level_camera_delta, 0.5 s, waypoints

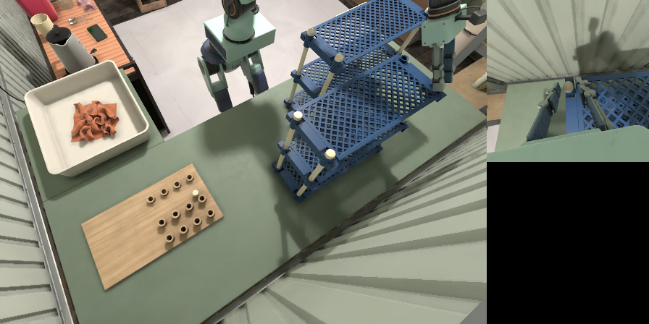R 592 537 510, 42 77 -48, -75 0 -66, 38. Base. Camera 1738, 1 91 41, 100 -1 0

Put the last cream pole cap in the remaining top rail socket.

R490478496 B500500500
